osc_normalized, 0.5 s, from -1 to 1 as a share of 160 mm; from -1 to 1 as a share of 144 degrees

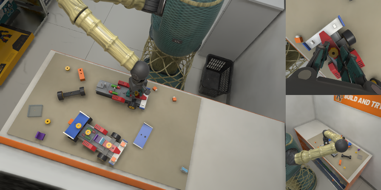R 565 -145 102, 1 1 -100, 61 -79 0, 34. Base. Camera 1020 -96 1083, -42 -1 -91, -26 96 11

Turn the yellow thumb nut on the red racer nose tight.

[0.000, 0.000, 0.000, 0.000, 0.000, 0.001, 1.00, 0.000, 0.000, 0.000]
